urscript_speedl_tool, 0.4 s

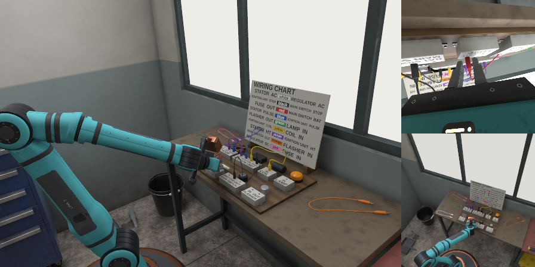R 15 599 1050, 46 58 67, -82 0 57, 20. Base. Camera 658, -4 39 92, 100 10 0

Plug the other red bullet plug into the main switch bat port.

speedl(in_tool([-0.108, 0.034, -0.083, 0.01, 0.33, 0.00]), a=5)
rq_move(208)
set_base([0.000, 0.000, 0.000])
